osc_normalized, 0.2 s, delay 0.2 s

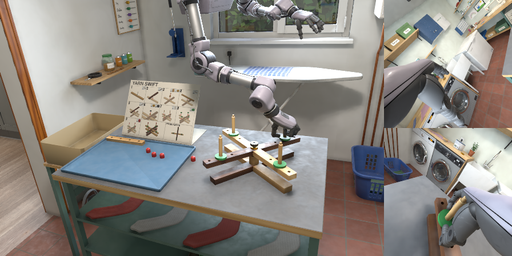R 486 -245 97, -4 12 -99, 91 41 1, 22, tips 15 20 109, 23 71 109, 5 44 68, -12 41 60, -27 39 55. L 419 317 436, 42 2 -91, -80 47 -36, 96, tips 15 12 123, 26 -105 124, 5 -106 125, -16 -106 122, -40 -102 103. Base. Camera 822 -1417 691, -52 75 -41, 84 54 -7

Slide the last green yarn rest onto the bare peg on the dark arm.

[0.000, 0.000, 0.000, 0.000, 0.000, 0.000, 0.54, -0.001, -0.014, -0.001, -0.001, 0.014, 0.004, 0.000, 0.000, 0.000, 0.000, 0.000, 0.000, 0.000, 0.000, 0.000, 0.000, 0.000, 0.000, 0.000, 0.000, 0.000, -1.00, 0.000, 0.000, 0.000, 0.000, 0.000, 0.000, 0.000, 0.000, 0.000, 0.000, 0.000, 0.000, 0.000, 0.000, 0.000, 0.000, 0.000, 0.000]
